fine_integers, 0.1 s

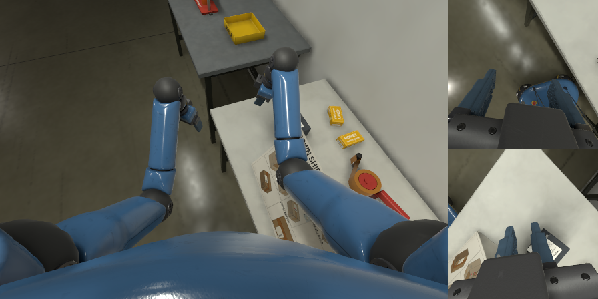R 645 -137 1053, 26 14 -96, 91 -35 19, 24. L 558 133 1015, 22 -10 -97, -44 -90 -1, 80. Base. Head 0 61. Camera 95 -1 1654, 48 0 -88, 0 -100 0
64488,-13698,105250,25177,17643,4522,2448,55760,13334,101525,29941,-7039,3670,7970,0,0,0,1,10708

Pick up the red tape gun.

63146,-18440,107335,25511,16966,4731,3821,55779,13394,101501,29942,-7035,3673,7970,-3,0,1,25,10702
